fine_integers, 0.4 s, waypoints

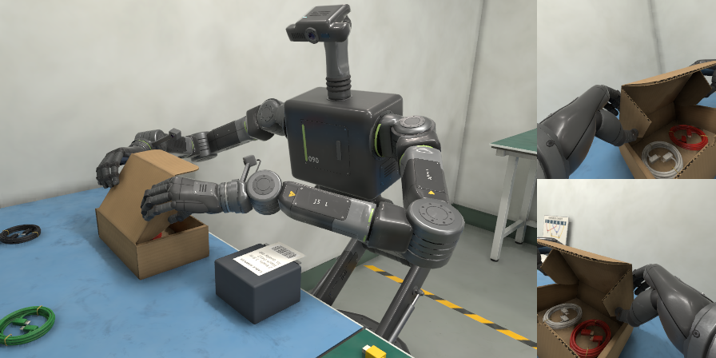R 569 -254 125, 46 60 -65, 77 10 63, 42, tips 16 19 124, 21 77 126, 4 76 125, -12 76 122, -28 78 109. L 594 -48 125, 29 -70 -65, -72 29 -63, 42, tips 15 -19 125, 21 -77 125, 4 -75 125, -12 -76 122, -28 -78 109. Base. Camera 1020 668 459, -68 -66 -31, -70 72 0
56863,-25440,12464,16406,23090,12990,4182,1553,1943,12380,2110,7681,12561,444,7568,12485,-1224,7590,12204,-2776,7776,10938,59430,-4805,12547,13097,-24526,12721,4208,1514,-1887,12503,2124,-7684,12539,400,-7506,12519,-1245,-7620,12163,-2788,-7807,10914,0,0,0

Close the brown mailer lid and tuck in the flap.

56452,-25392,10941,16000,22854,13130,4083,1653,1843,12480,2104,7376,12557,440,7629,12512,-1226,7573,12201,-2775,7759,10939,58966,-4772,11058,13079,-24774,13163,4057,1633,-1881,12404,2123,-7386,12539,397,-7493,12567,-1246,-7604,12160,-2786,-7811,10912,-3,-14,-1
